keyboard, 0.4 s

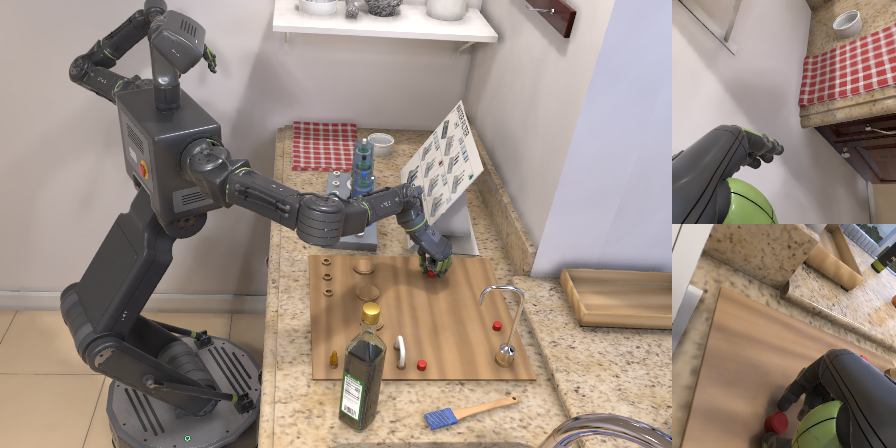R 311 997 1256, 0 100 0, 94 0 -35, 11, tips 15 29 125, 16 67 125, 6 43 74, -10 40 66, -21 39 59. L -388 771 1907, 1 100 0, -83 0 -55, 96, tips 15 12 123, 21 -106 124, 4 -106 125, -13 -107 122, -28 -104 102. Base. Camera 1022, 4 57 82, 100 -7 0

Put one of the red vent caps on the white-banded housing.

R> x6 thumb 0 1 0 index -1 0 0
